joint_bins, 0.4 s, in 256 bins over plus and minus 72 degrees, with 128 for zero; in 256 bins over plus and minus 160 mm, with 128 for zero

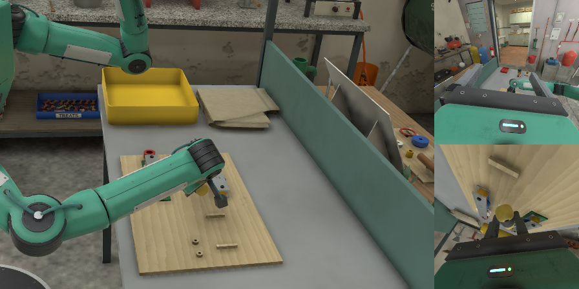R joints 63 17 -58 71 -88 79 80, 676 18 909, -12 65 -75, -64 -63 -44, 33. L joints 68 33 -13 127 -112 77 11, 522 143 1378, 68 -73 -7, -73 -65 -22, 110. Torso joints 613. Camera 788 -1147 1665, -5 88 -48, 99 12 11

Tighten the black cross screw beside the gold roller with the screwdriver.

127 129 131 130 131 128 99 53 128 128 128 128 128 128 128 255 128
